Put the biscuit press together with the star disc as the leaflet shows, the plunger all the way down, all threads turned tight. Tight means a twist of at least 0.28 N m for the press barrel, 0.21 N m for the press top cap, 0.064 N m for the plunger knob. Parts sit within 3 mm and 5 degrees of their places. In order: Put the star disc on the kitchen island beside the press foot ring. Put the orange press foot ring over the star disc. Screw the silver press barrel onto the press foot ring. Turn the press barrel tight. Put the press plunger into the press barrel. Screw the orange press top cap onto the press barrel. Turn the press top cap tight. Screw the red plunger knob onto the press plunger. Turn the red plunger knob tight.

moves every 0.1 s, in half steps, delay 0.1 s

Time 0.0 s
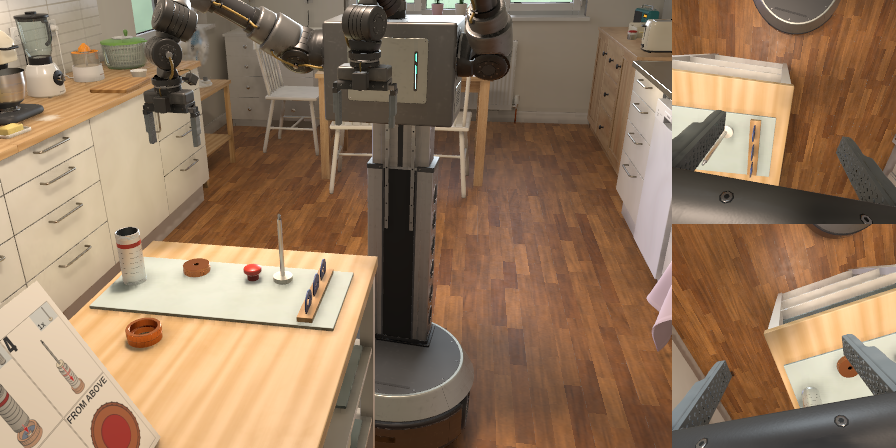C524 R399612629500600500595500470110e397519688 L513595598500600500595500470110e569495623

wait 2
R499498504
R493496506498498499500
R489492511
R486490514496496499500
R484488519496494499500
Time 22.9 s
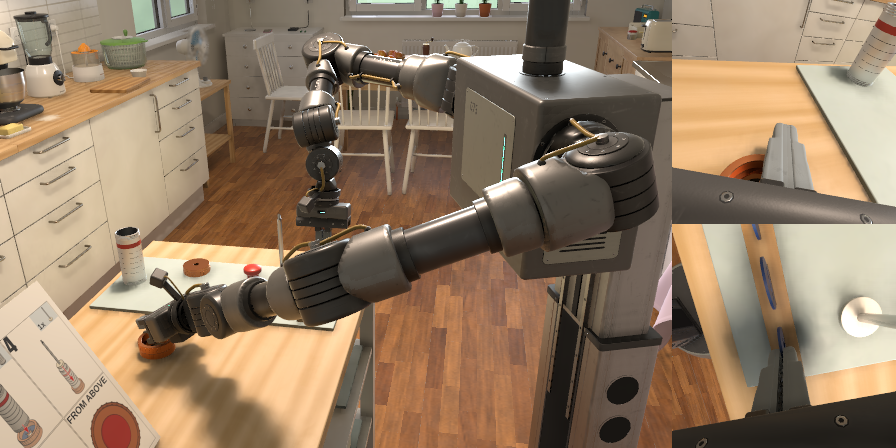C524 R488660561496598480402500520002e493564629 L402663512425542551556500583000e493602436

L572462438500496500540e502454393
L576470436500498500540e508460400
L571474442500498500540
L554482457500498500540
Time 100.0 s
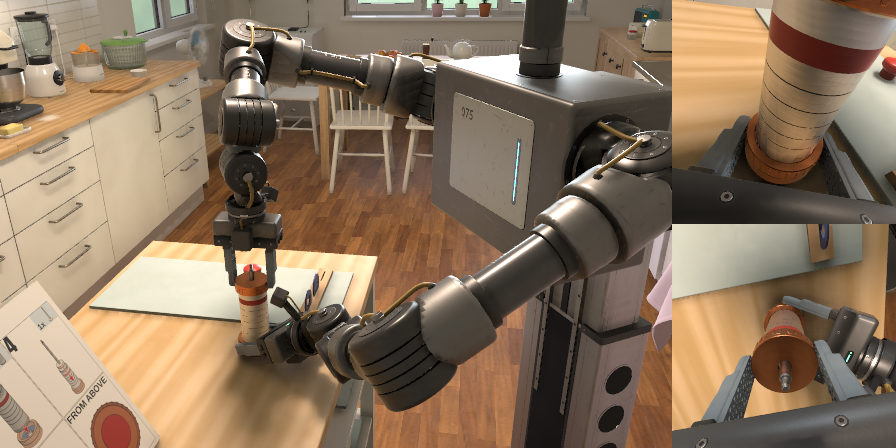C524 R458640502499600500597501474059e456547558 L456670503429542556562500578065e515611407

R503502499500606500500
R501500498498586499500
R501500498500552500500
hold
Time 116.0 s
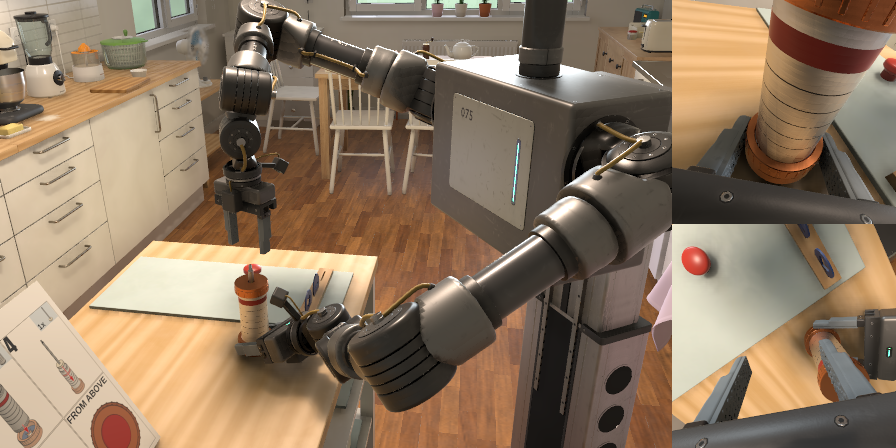C524 R454633527500600499585500448068e461540583 L455670503429542556562500579065e515611407

R483560623502434501500e530538598
R484560621500436500500e535556600
R485558608500442500500e535562594
R490554589500452500500
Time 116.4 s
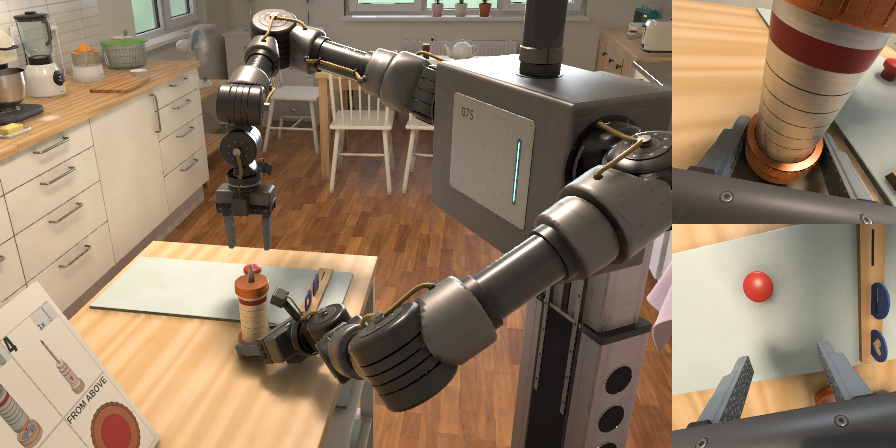C524 R451645550500600500599500488064e467548603 L456670503429542556562500579065e515611407

R492544562502466501500
R497532535502480501500
R498518514501490503500e506520513
hold
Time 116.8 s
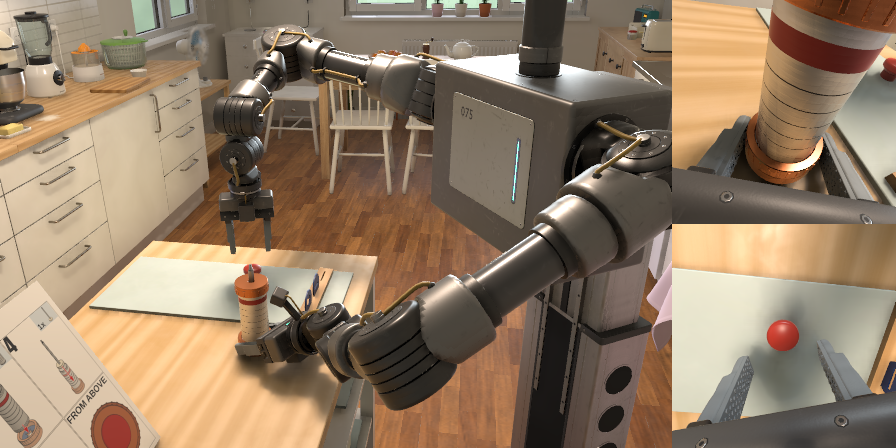C524 R449654564500600500599500513064e471557613 L455670504429542556562500579065e515611407

R500502500
hold
hold
hold
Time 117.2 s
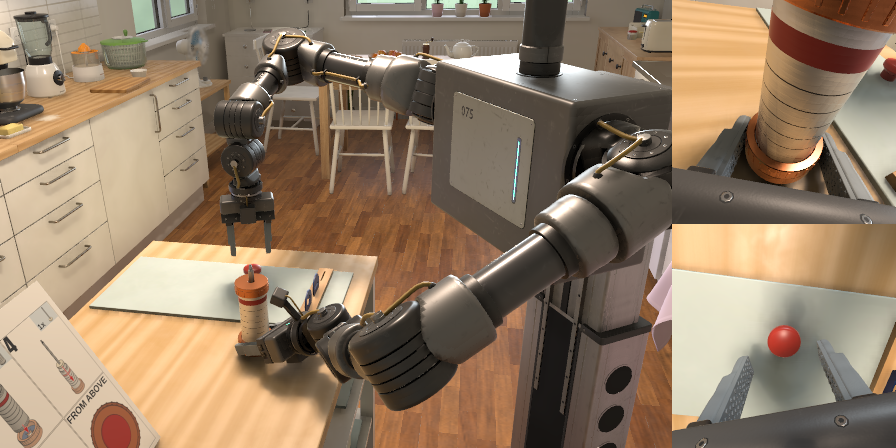C524 R449655564499600500599501515064e471558614 L455670503429542556562500579065e515611407

hold
R501498498
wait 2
R501502498
R502508501
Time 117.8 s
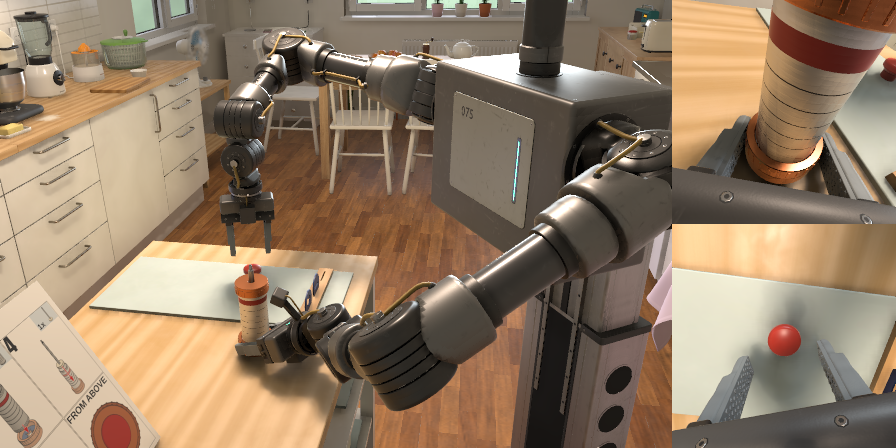C524 R449655564499600500599501515064e471558614 L456670503429542556562500579065e515611407

R502518501
R502526501
R502534501
R500538500e495534496
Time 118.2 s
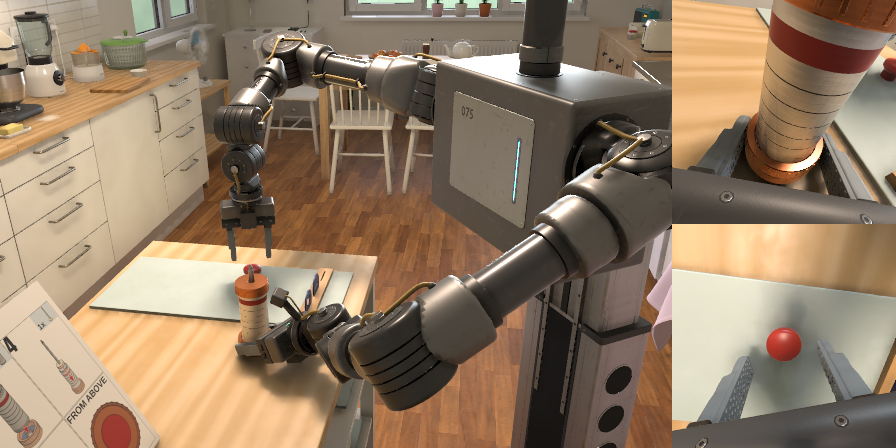C524 R449658564499600500599501515064e471560613 L456670503429542556562500579065e515611407

R500538500e496536499
R500534500
R502524501500500500500
R502516501
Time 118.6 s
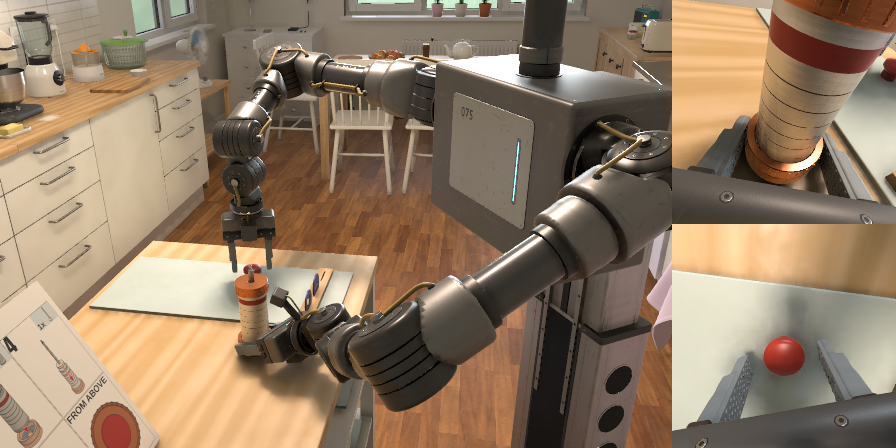C524 R449665564500600500599500515064e470565613 L455670503429542556562500579065e515611407

R503508499
hold
hold
R500498500500500500495
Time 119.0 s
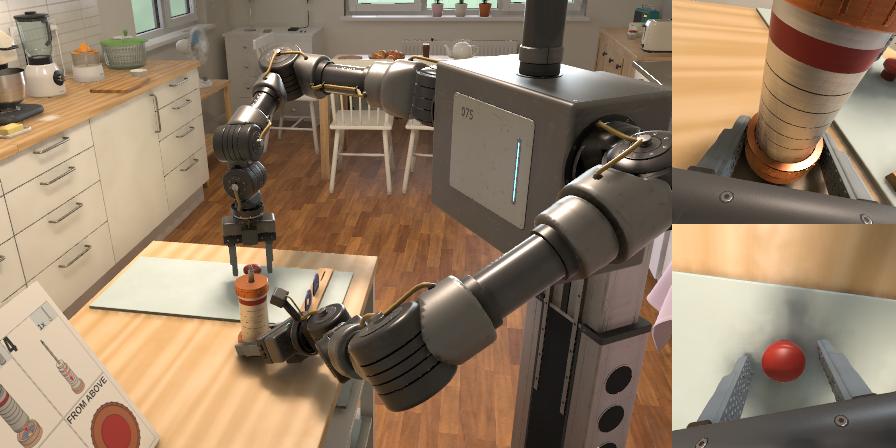C524 R449667564500600500599500515064e469567612 L455670503429542556562500579065e515611407

hold
R500500500500500500495
R500500500500500500495
R500500500500500500495
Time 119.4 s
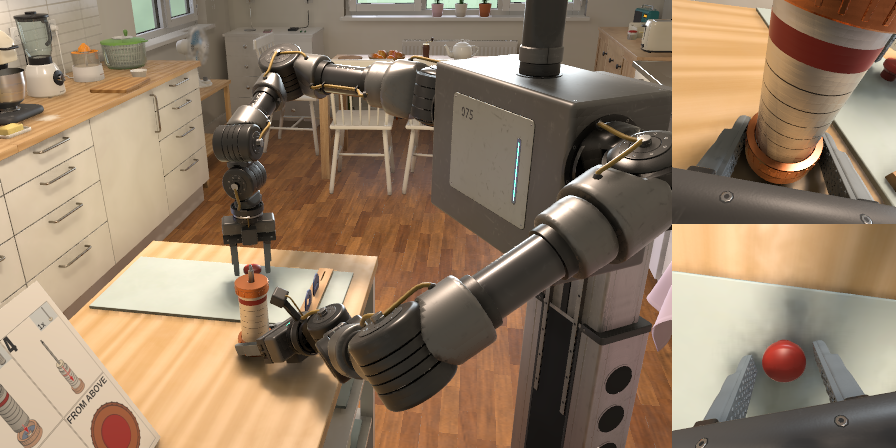C524 R449667564500600500599500515054e469567612 L456670503429542556562500579065e515611407

R502498501500500500495
R503498499500500500495
R503500499500500500495
R501500498500500500495
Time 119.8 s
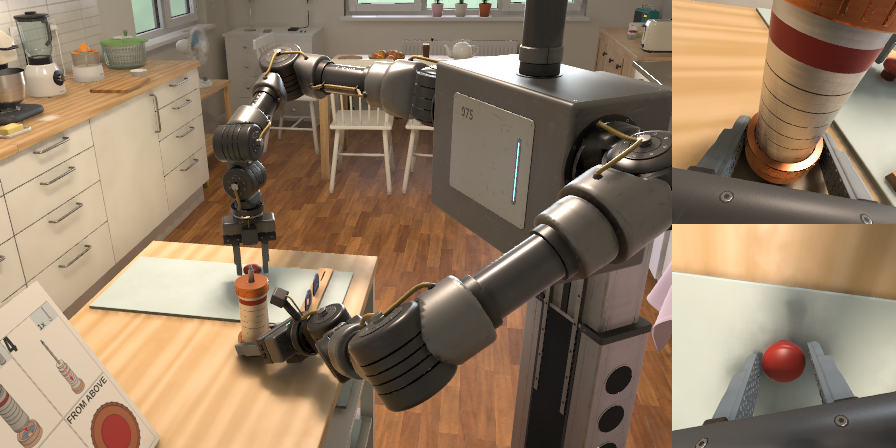C524 R449667564500600500599500515044e469567612 L456670503429542556562500579065e515611407

R500500500500500500495
R500498500500500500495
R500498500500500500495
hold
R500500500500500500495
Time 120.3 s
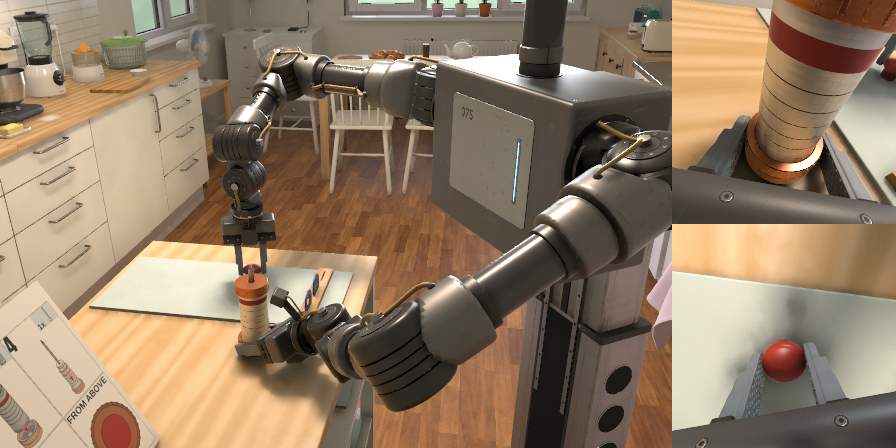C524 R449667564500600500599500515038e469567612 L455670503429542556562500579065e515611407

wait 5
R502500501
hold
hold
R502490501
R503480499500496500500
R502468490500486500500
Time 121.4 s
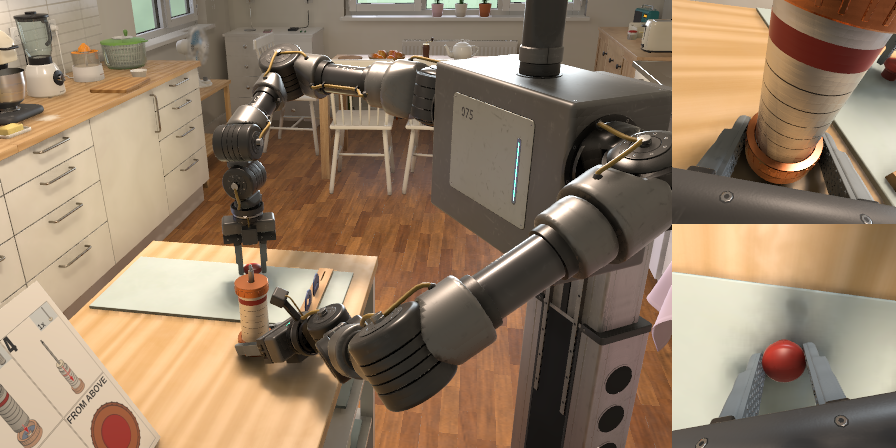C524 R449666564500600500599500515038e470567612 L455670503429542556562500579065e515611407

R503462482500472500500
R503456471500452500500
R505454461500436500500
R506458453500424500500e482466465
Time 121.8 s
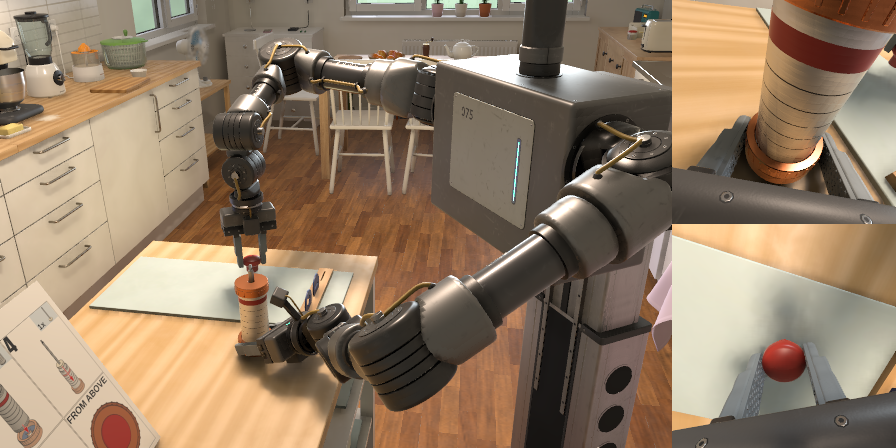C524 R450659561500600500593500536038e469563612 L455670503429542556562500579065e515611407

R506462448500416500500
R506464447500414500500
R506464447500412500500
R506462448500412500500
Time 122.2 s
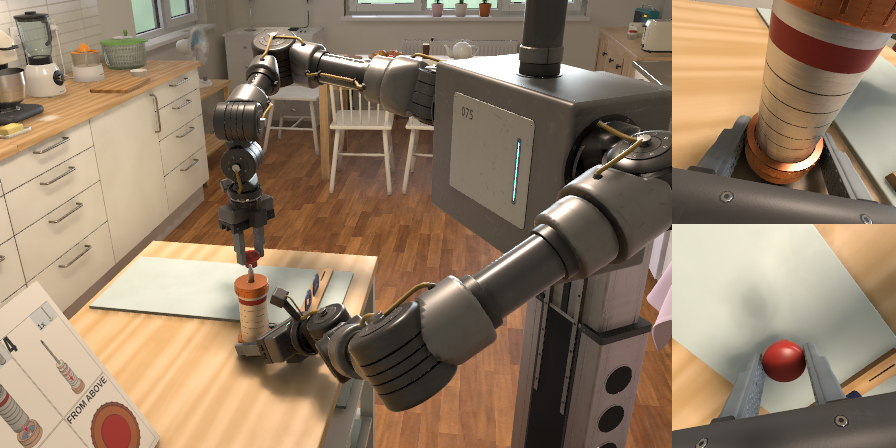C524 R451652551500600500561500579038e466558605 L455670503429542556562500579065e515611407

R506464448500414500500e484466453
R506464448500414500500
R506464447500414500500
R506464448500412500500
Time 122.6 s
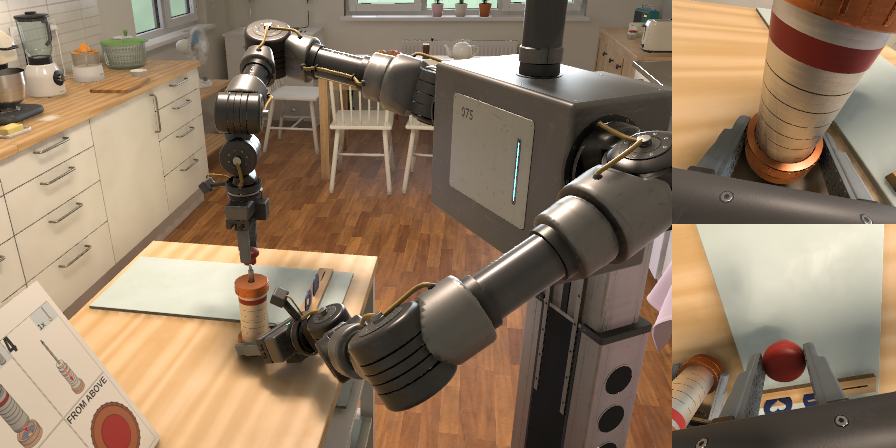C524 R452645541500600500509500600038e463552597 L456670503429542556562500579065e515611407

R506464448500412500500
R506464447500412500500
R506464447500414500500e494464450
R506464447500414500500
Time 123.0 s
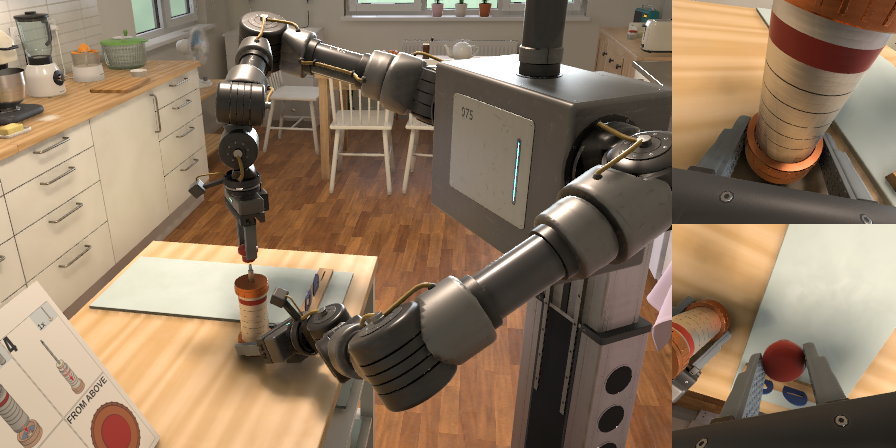C524 R453638532500600500454500589038e461547588 L455670503429542556562500579065e515611407

R506464448500412500500
R506462448500412500500
R506464448500414500500
R506464448500414500500
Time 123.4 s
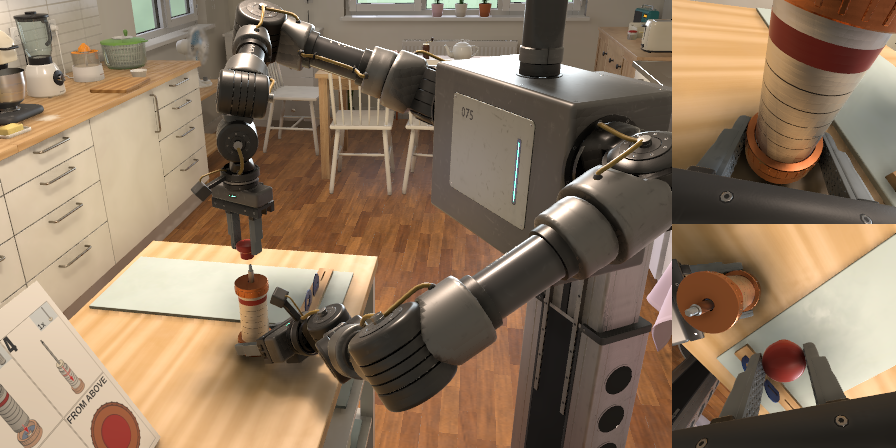C524 R453632522500600500413500549038e460540579 L455670503429542556562500579065e515611407

R508466449500414500500e505466450
R506468453500422500500e507466455
R506470459500432500500
R504478469500450500500
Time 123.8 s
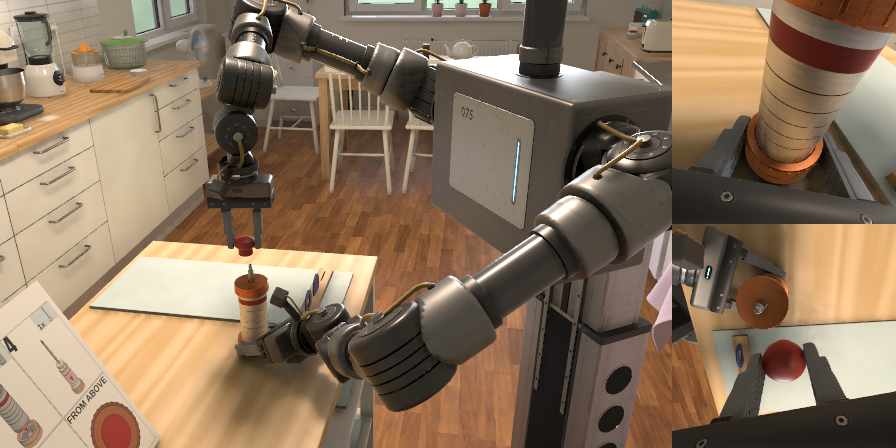C524 R455625512499600500400499498038e461534570 L455670503429542556562500579065e515611407

R502486479500466500500
R502494490500482500500
hold
hold
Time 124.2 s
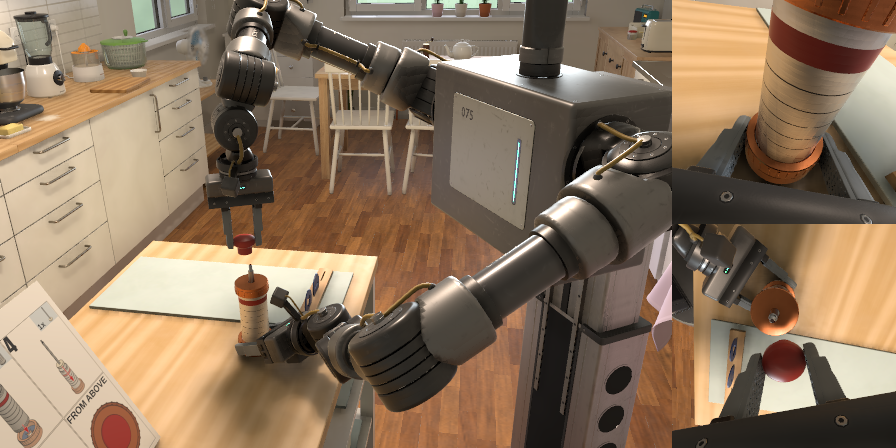C524 R455623509500600500403500477038e462532566 L456670503429542556562500579065e515611407

hold
R502498494
R505500487
R510500476
R514502471
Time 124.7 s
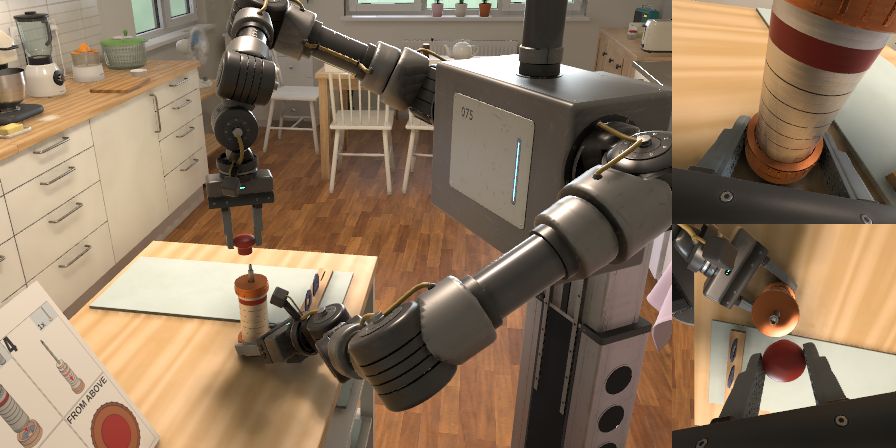C524 R455623508500600500403500478038e462531565 L455670503429542556562500579065e515611407

R514502471
R512504475
R507506483
R503508493
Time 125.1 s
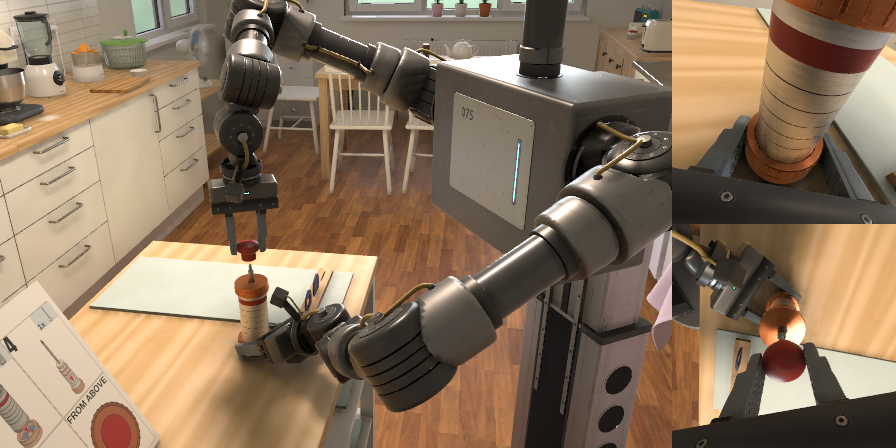C524 R457624503499600500403499478038e461532560 L455670503429542556562500579065e515611407

R501512498
R502514501
R502514501
R500512500
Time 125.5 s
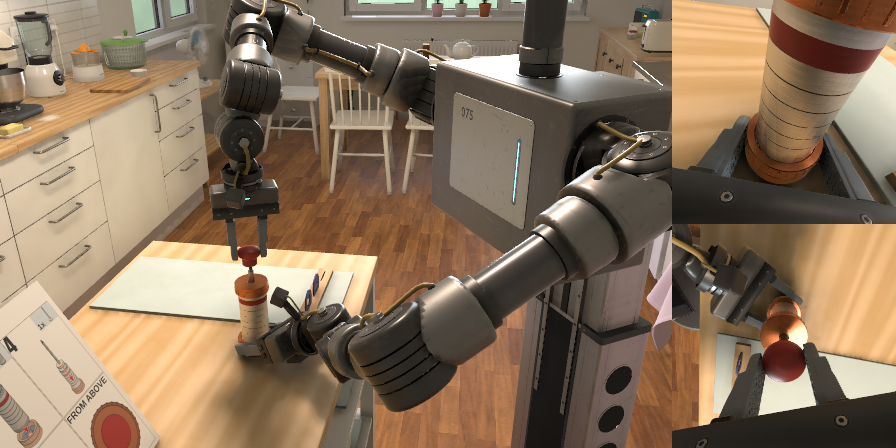C524 R458626502500600500403500478038e461533559 L456670503429542556562500579065e515611407

R500508500
R500506500
hold
R502502501
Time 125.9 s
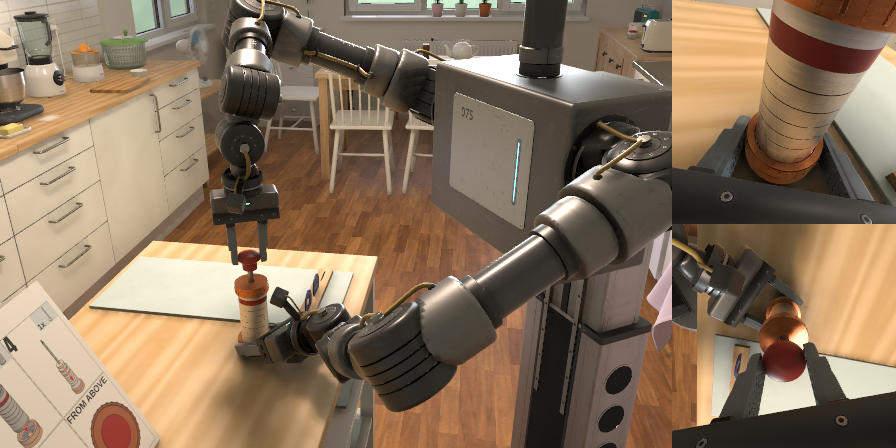C524 R458627502499600500403499478038e460535558 L455670503429542556562500579065e515611407

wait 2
R502502501500522500500
R502504501500560500500
R502504501500596500500
R500504500500612500500
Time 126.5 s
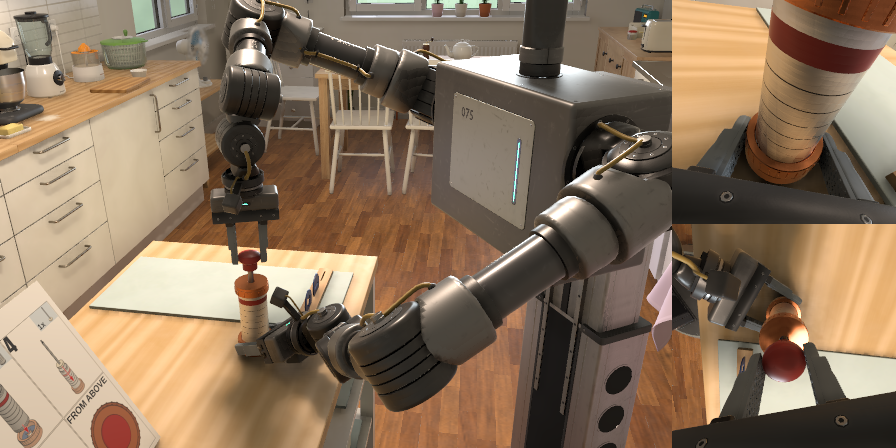C524 R458627502499600500400499492038e460535559 L455670503429542556562500579065e515611407

R500504500500616500500
R500504500498616499500
R502504501500616500500
R502504501500614500500
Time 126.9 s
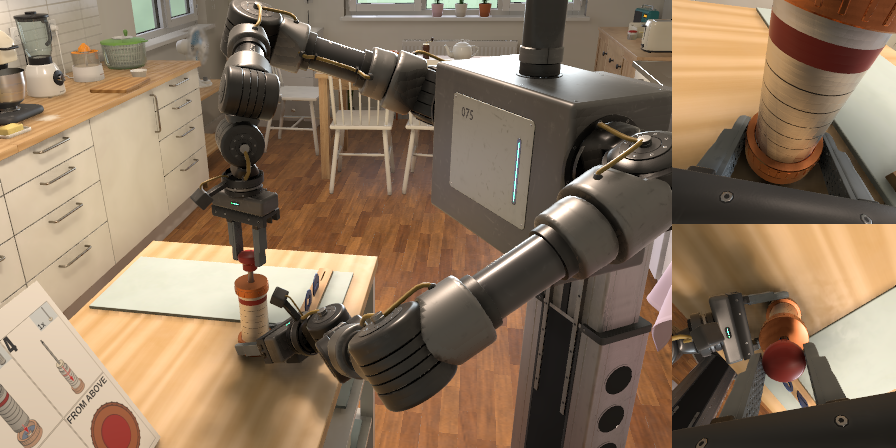C524 R458628502499600500421499561038e459538559 L455670503429542556562500579065e515611407

R502504501500614500500
R500504500498616499500
R500504500500616500500
R500504500500616500500
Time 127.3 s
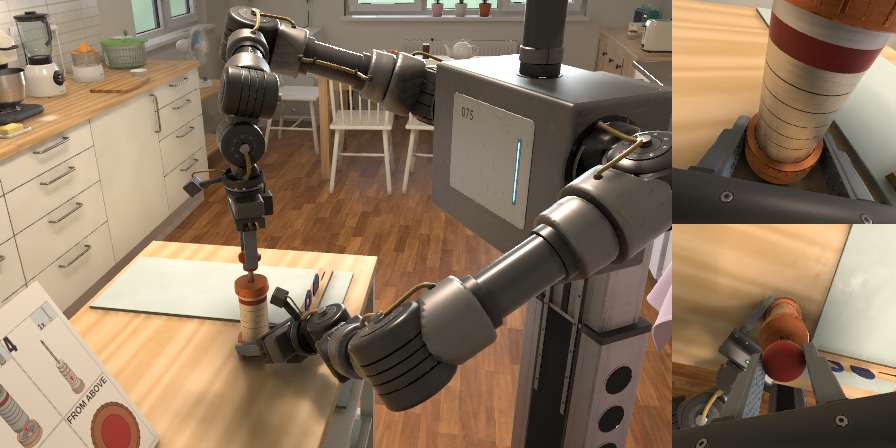C524 R458628502499600500482500598038e457542560 L456670503429542556562500579065e515611407

R503504499500616500500
R502504501500616500500
R502504501500616500500
R500504500498614499500
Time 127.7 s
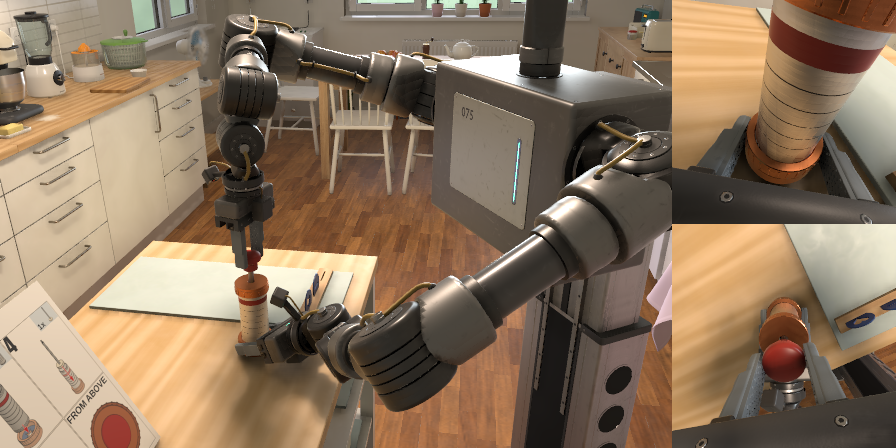C524 R458628502499600500554500584038e457545560 L456670503429542556562500579065e515611407

R500504500500614500500
R500504500500616500500
R502504501500616500500
R502504501498616499500
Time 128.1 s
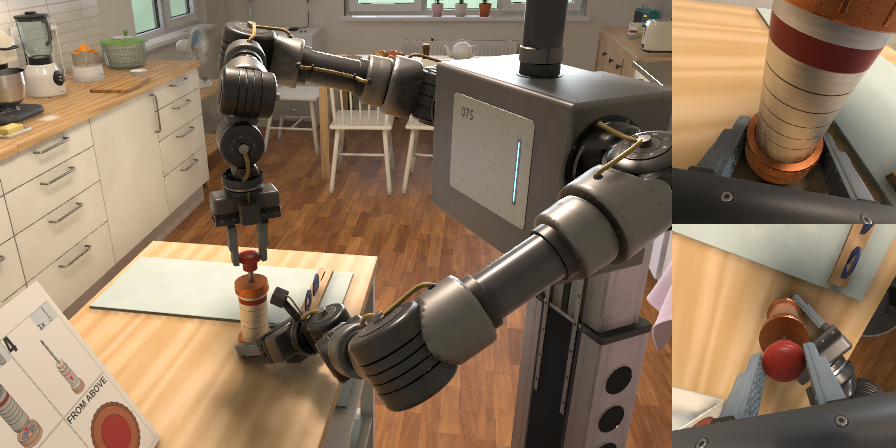C524 R458628502499600500597501526038e456548560 L456670503429542556562500579065e515611407

R500504500498616499500
R500504500500616500500
R500504500501608498500
R502504501500594500500
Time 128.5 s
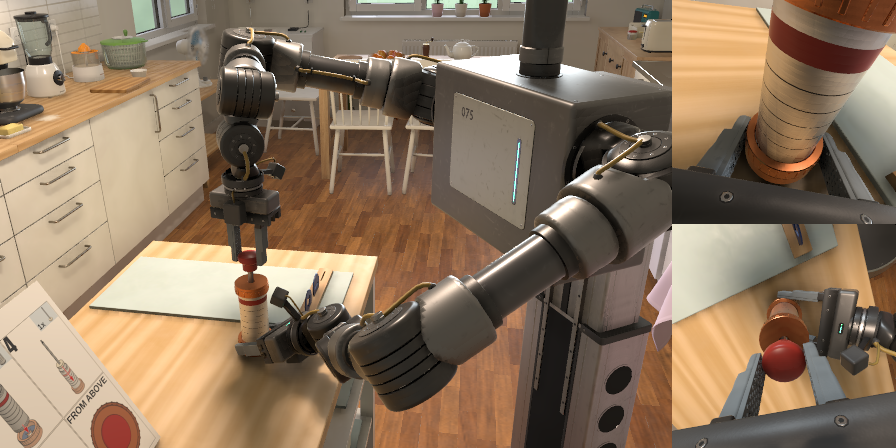C524 R458628502499600500588501453038e455550561 L456670503429542556562500579065e515611407

R502504501500568500500
R502504501500538500500
hold
hold
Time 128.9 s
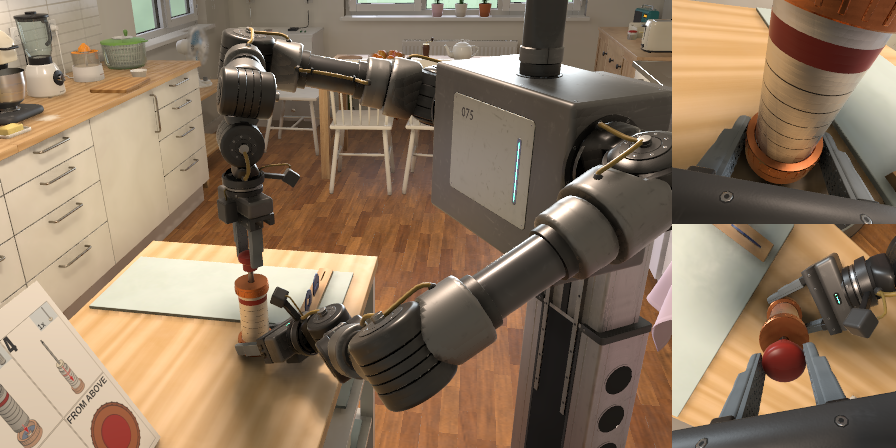C524 R458628502499600500558501418038e455550560 L456670503429542556562500579065e515611407

hold
R500504500500500500510
hold
hold
hold
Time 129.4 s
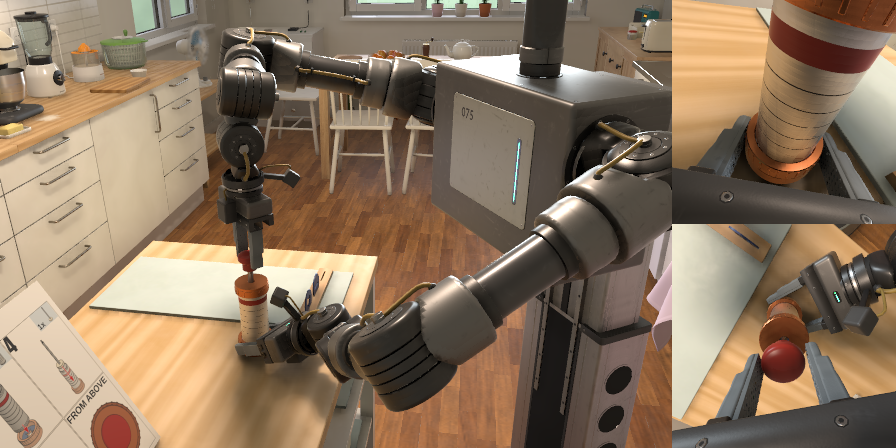C524 R458628502499600500557501418048e455550560 L456670503429542556562500579065e515611407

R502498501500478500500
R502498501500436500500
R502498501500402500500
R500500500500386500500
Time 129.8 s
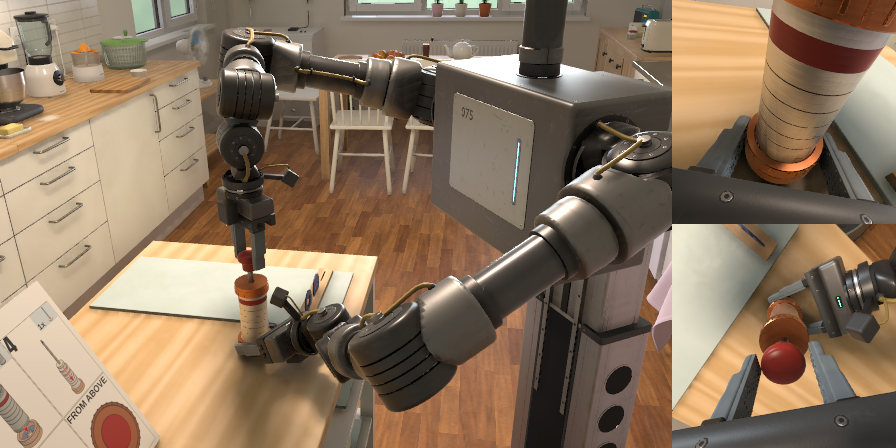C524 R458628502499600500569501428048e455550560 L456670503429542556562500579065e515611407

R501500498500384500500
R501500498500384500500
R500498500500384500500
R502500501500384500500
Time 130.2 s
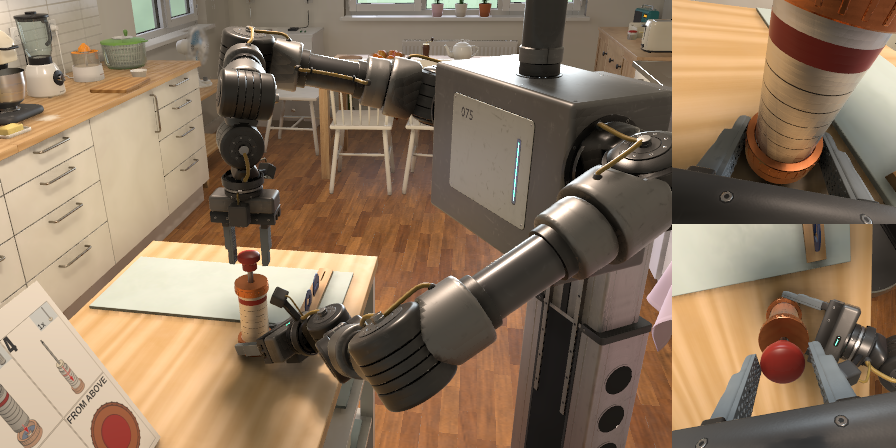C524 R458628502499600500600501494048e455549561 L455670503429542556562500579065e515611407

R502500501500384500500
R502500501500384500500
R500498500502382501500
R500498500502384501500
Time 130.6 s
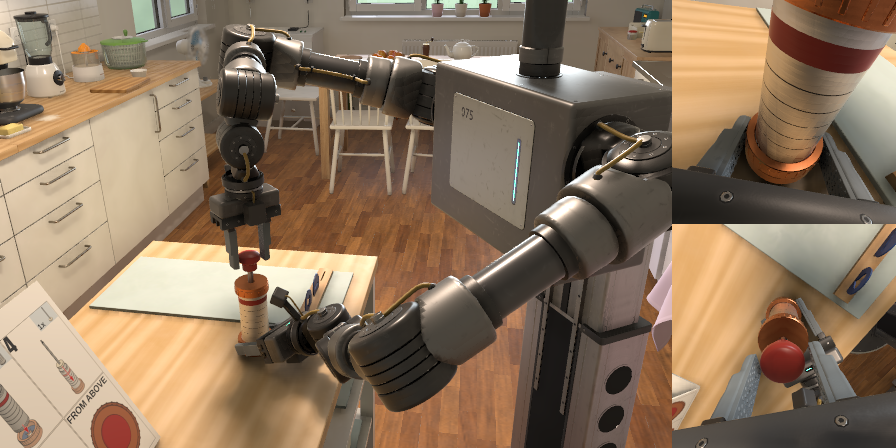C524 R458628502500600500577500564048e456548561 L455670503429542556562500579065e515611407

R501500498500384500500
R500500500500384500500
R500500500500384500500
R502498501500384500500
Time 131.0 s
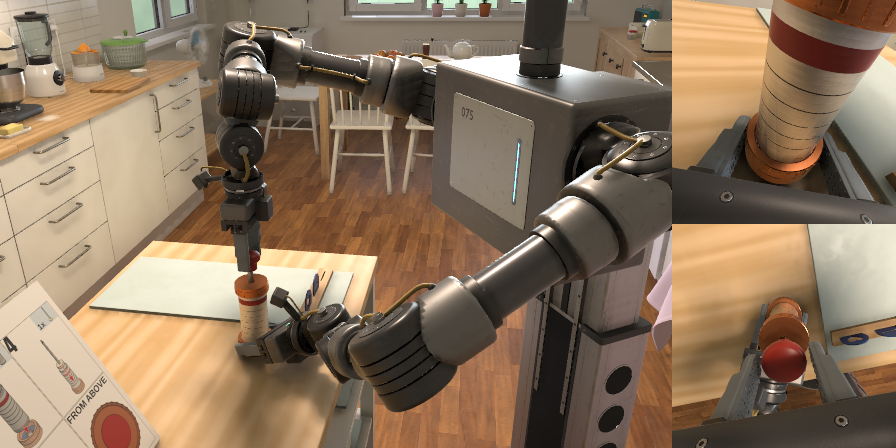C524 R458628502500600500512500599048e456547560 L455670503429542556562500579065e515611407

R503500499500384500500
R502500501500384500500
R500500500500382500500
R500498500500382500500
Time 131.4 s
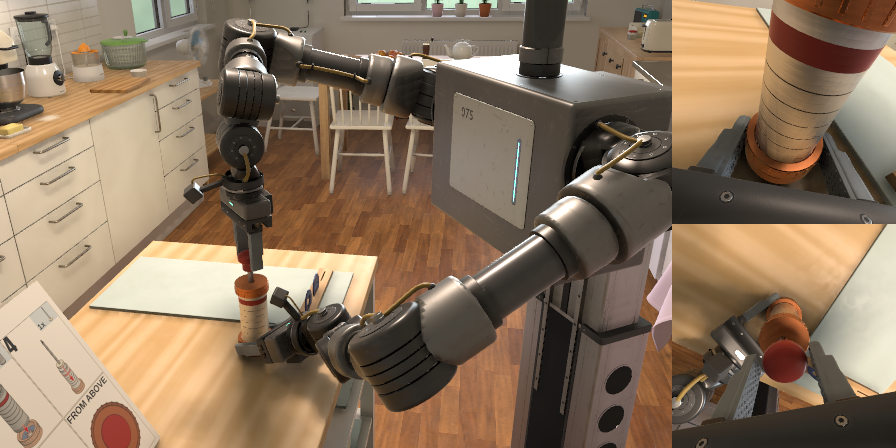C524 R458628502500600500441500581048e456546560 L455670503429542556562500579065e515611407

R500498500500384500500
R502498501500384500500
R502500501500384500500
R502500501500384500500
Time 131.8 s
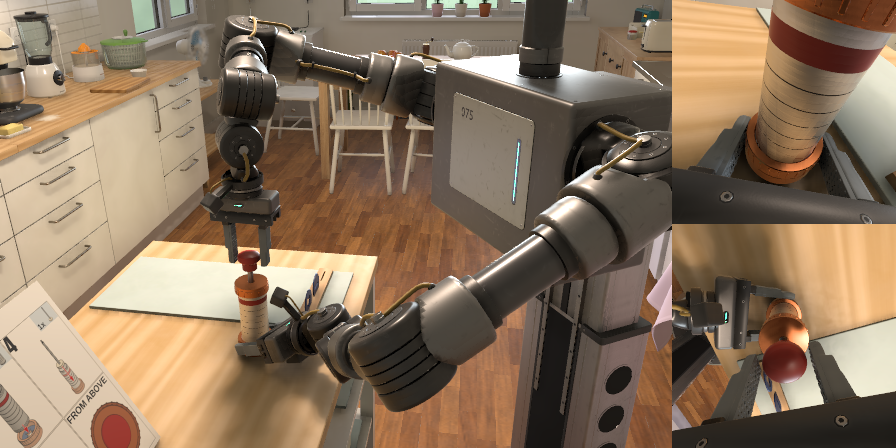C524 R458628502500600500402500517048e457545560 L455670503429542556562500579065e515611407

R500500500500384500500
R501500498500384500500
R501500498500386500500
R500498500500400500500
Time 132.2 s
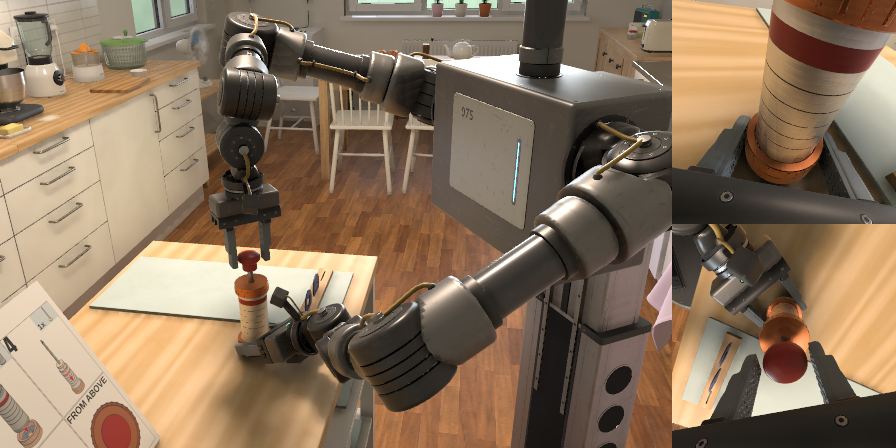C524 R458628502500600500417500445048e457543560 L455670503429542556562500579065e515611407

R500498500500420500495
R500498500500454500500
R503500499500480500500
R502500501500496500495
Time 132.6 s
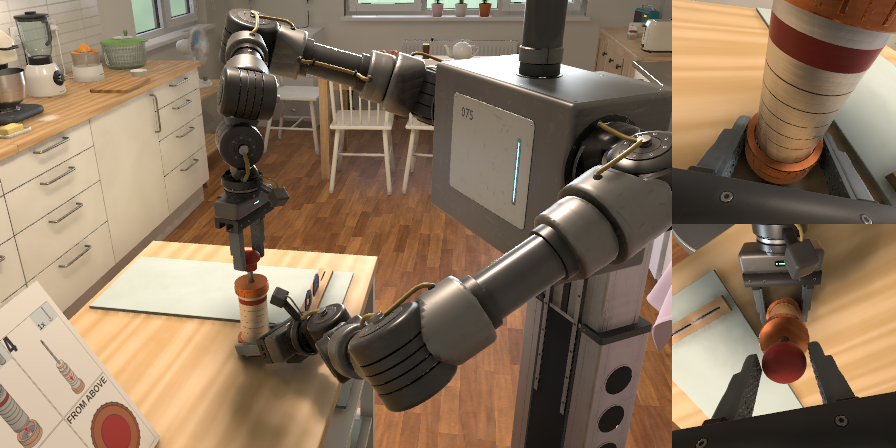C524 R458628502500600500457500410043e457542560 L455670503429542556562500579065e515611407

hold
R500500500500502500495
R500502500
R501504498500500500495
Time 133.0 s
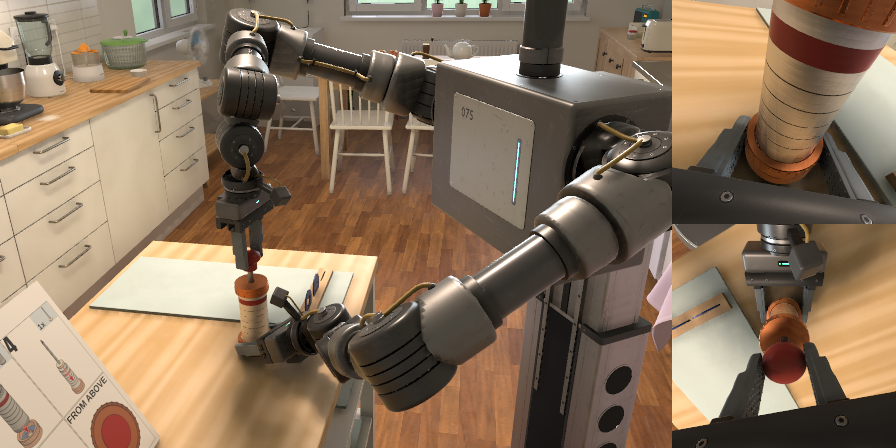C524 R458628502500600500458500409038e457542560 L456670503429542556562500579065e515611407

hold
R502506501
R502504501500510500500
R500504500500546500500
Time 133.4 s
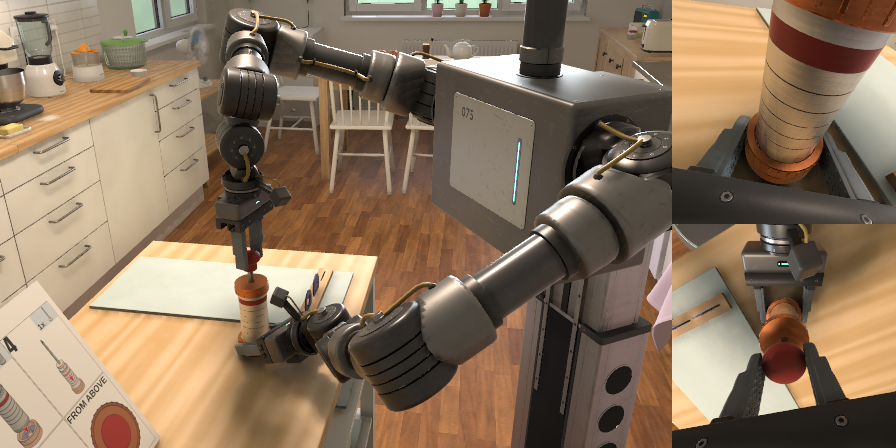C524 R458628502500600500458500409038e457542560 L456670503429542556562500579065e515611407

R500504500500584500500
R500506500500608500500
R502504501500614500500
R502504501500614500500
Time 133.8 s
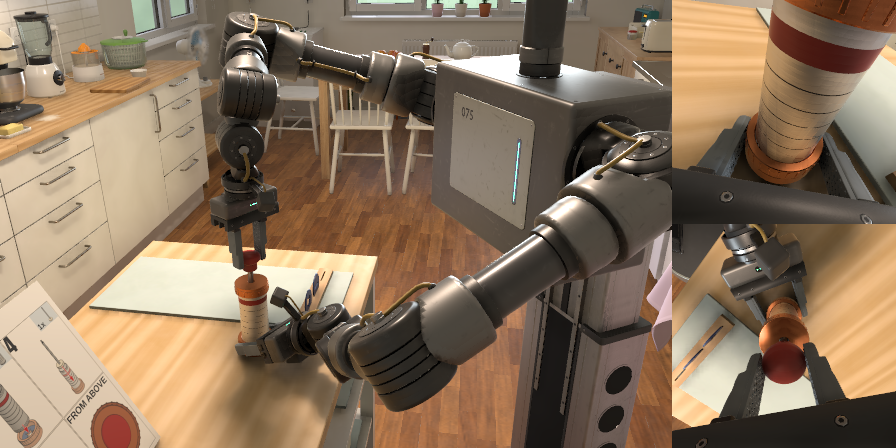C524 R458628502500600500424500435038e457544560 L456670503429542556562500579065e515611407

R502504501500616500500
R502504501500616500500
R502506501500614500500
R502504501500614500500
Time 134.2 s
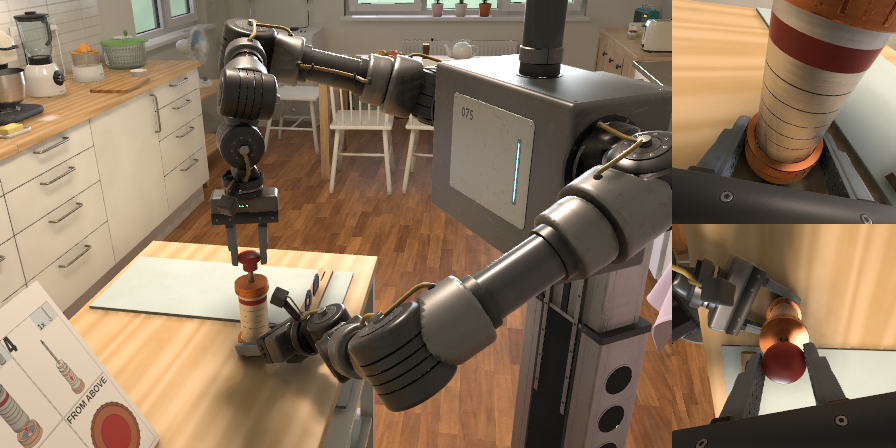C524 R458628502499600500400499503038e456547560 L456670503429542556562500579065e515611407

R502504501500614500500
R500504500498616499500
R500506500499616497500
R502504501499614497500
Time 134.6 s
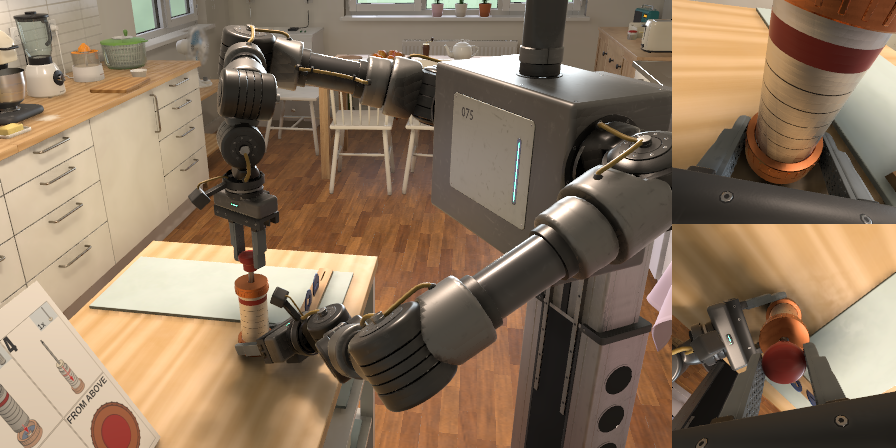C524 R458628502499600500428499570038e455549560 L456670503429542556562500579065e515611407

R502504501500614500500
R502504501500616500500
R502504501500614500500
R502504501500616500500
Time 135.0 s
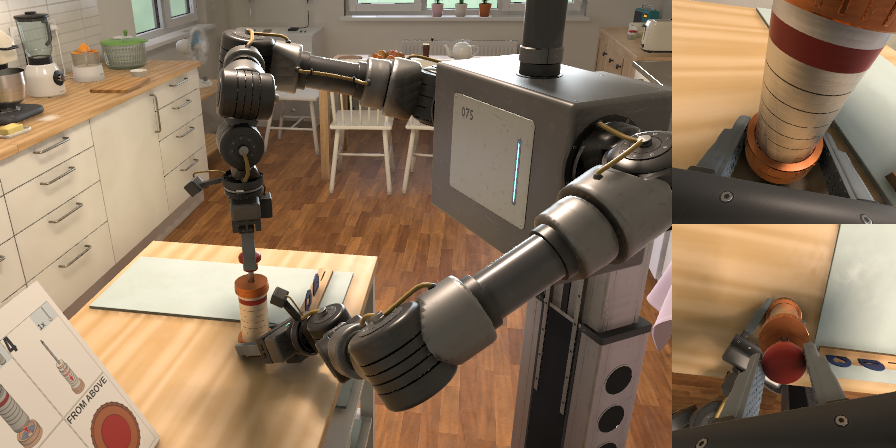C524 R458628502499600500494500600038e455551560 L456670503429542556562500579065e515611407

R502504501500616500500
R500506500500616500500
R500504500498616499500
R500504500498616499500
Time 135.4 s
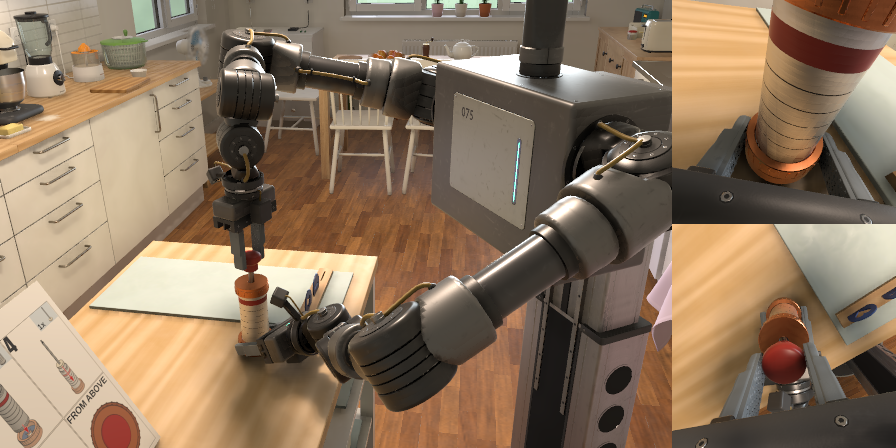C524 R458628502499600500562500578038e455550560 L456670503429542556562500579065e515611407

R502504501500616500500
R502504501500614500500
R502504501500614500500
R500504500500614500500
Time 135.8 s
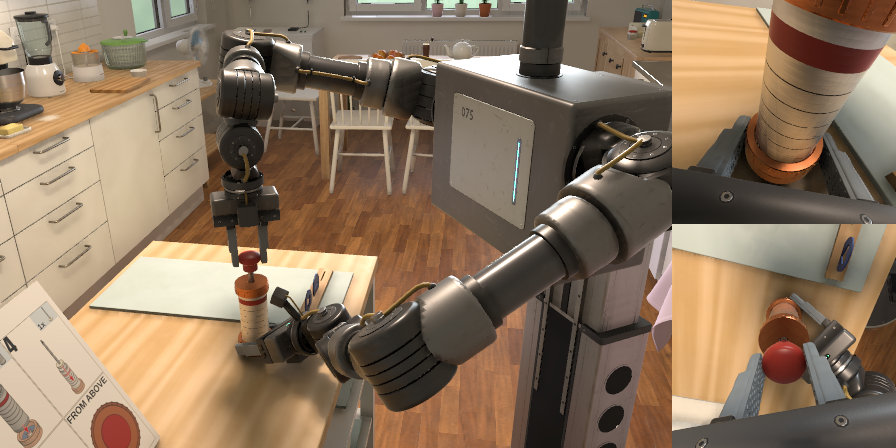C524 R458628502500600500599500515038e455551560 L456670503429542556562500579065e515611407

R500504500500616500500
R500504500500614500500
R502504501500606500500
R502504501500590500500
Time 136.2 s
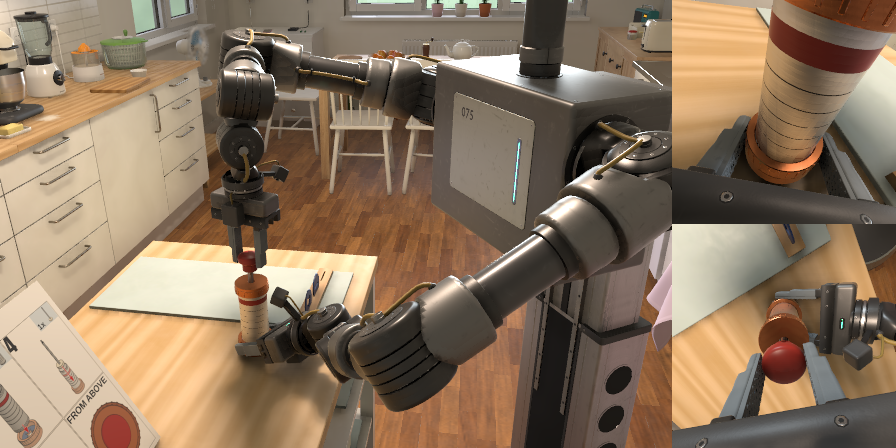C524 R458628502500600500584501445038e455551560 L456670503429542556562500579065e515611407

R502504501500560500500
hold
hold
hold
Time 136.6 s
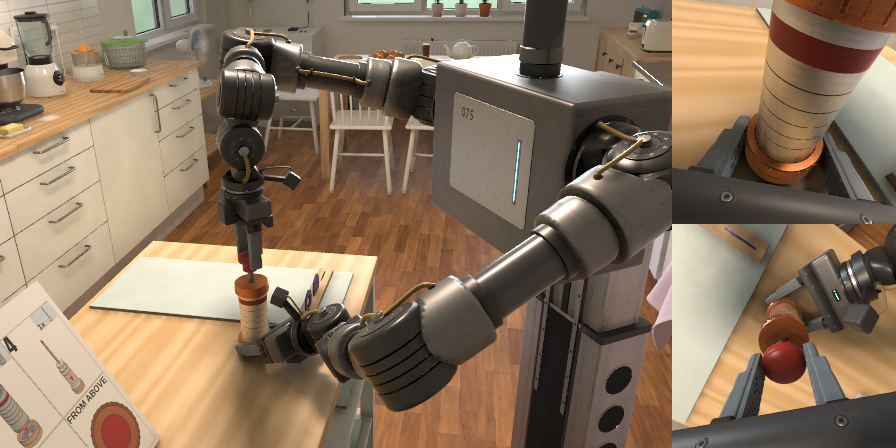C524 R458628502499600500553501415038e455551560 L456670503429542556562500579065e515611407

R500504500498500499510
hold
hold
hold
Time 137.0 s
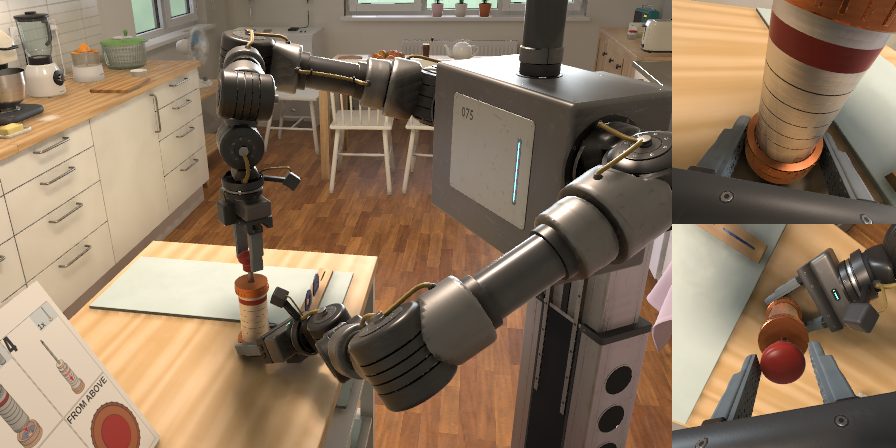C524 R458629502500600500553500415048e455551561 L456670503429542556562500579065e515611407

R502500501500486500500
R502500501500448500500
R502500501500410500500
R500498500500392500500
